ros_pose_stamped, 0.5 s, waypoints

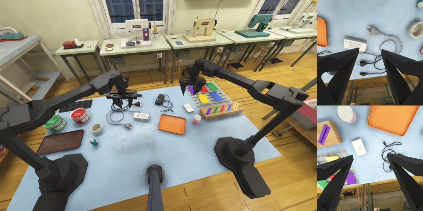R 396 -255 203, 2 4 -100, 2 100 4, 66. L 330 136 205, 4 5 -100, 7 100 5, 44. Camera -83 -9 665, 65 -7 -76, -11 -99 0
right_pose: {position: {x: 0.3965, y: -0.2555, z: 0.2026}, orientation: {x: 0.010, y: 1.000, z: 0.022, w: 0.009}}
right_gripper: {position: 0.0660}
left_pose: {position: {x: 0.3301, y: 0.1364, z: 0.2050}, orientation: {x: 0.037, y: 0.999, z: 0.027, w: 0.020}}
left_gripper: {position: 0.0435}

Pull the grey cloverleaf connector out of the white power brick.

right_pose: {position: {x: 0.3838, y: -0.2001, z: 0.1696}, orientation: {x: -0.137, y: 0.984, z: 0.078, w: 0.087}}
left_pose: {position: {x: 0.3554, y: 0.1418, z: 0.1897}, orientation: {x: 0.382, y: 0.924, z: 0.003, w: 0.029}}
left_gripper: {position: 0.0420}
